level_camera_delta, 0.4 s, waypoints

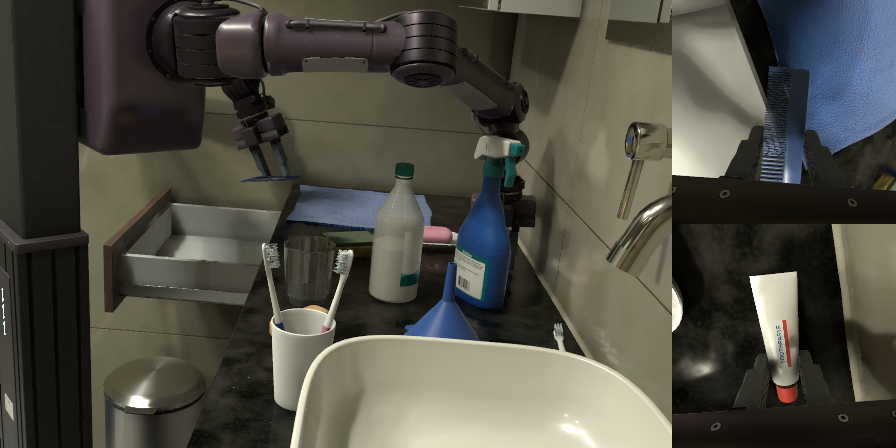R 329 443 1291, 8 100 -2, 98 -8 -21, 27. L -104 383 1611, 41 91 -5, 82 -39 -42, 39. Base. Camera 604, 2 29 96, 100 -7 0

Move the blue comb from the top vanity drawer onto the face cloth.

R501501499500500500496 L628508533514459526496 B500500500
